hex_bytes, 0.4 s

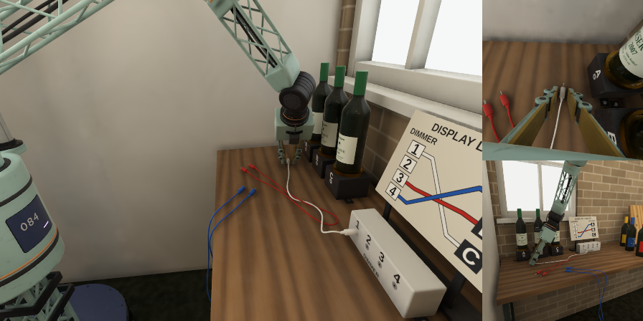R 164 436 887, 4 86 50, 100 0 -8, 28. Camera 466, -3 44 90, 100 6 0

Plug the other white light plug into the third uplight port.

800800805800800800FFF
